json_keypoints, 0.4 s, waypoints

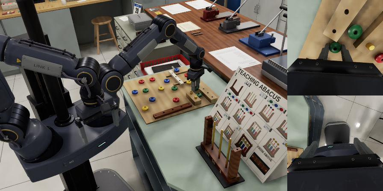R 308 16 1040, 0 0 -100, 0 -100 0, 110. L 86 740 764, 0 0 -100, 16 -99 0, 35. Base. Camera 927 -244 1613, -67 48 -57, 63 77 -9
{"right": {"points": [308.3, 16.4, 1159.5, 308.1, 81.2, 1039.4, 308.1, -48.8, 1039.6]}, "left": {"points": [85.8, 739.5, 884.4, 90.4, 712.8, 764.3, 81.4, 766.9, 764.5]}, "base": [0.0, 0.0, 0.000]}

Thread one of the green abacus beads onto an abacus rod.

{"right": {"points": [308.0, 16.2, 1159.7, 307.9, 81.2, 1039.6, 307.9, -48.8, 1039.7]}, "left": {"points": [93.9, 733.5, 929.6, 95.4, 723.3, 809.6, 92.1, 744.1, 809.6]}}
